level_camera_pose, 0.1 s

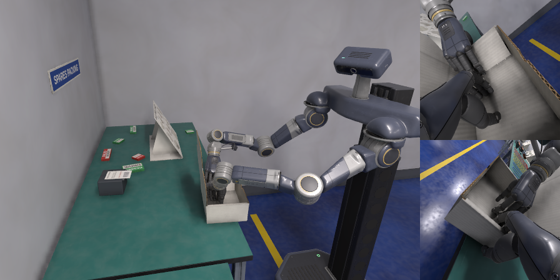R 26 706 1170, -14 99 -1, 9 0 -100, 45, tips 15 32 125, 21 91 125, 4 93 125, -13 83 122, -28 76 109. L 47 715 1037, -1 100 0, 21 0 -98, 43, tips 15 -18 125, 21 -75 126, 4 -77 125, -13 -77 122, -28 -79 109. Base. Camera 1552, 0 38 93, 100 -1 0
R507677542486599499509500400045t500500500i500500500m500500500r500500500l500500500 L512679509499600500521500402043t500500500i500500500m500500500r500500500l500500500 B500500500

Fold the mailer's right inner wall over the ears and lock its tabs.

R506677543486599499509500400043t500502499i500498500r500501500l501504500 L512681509500600500521500402044i500496500
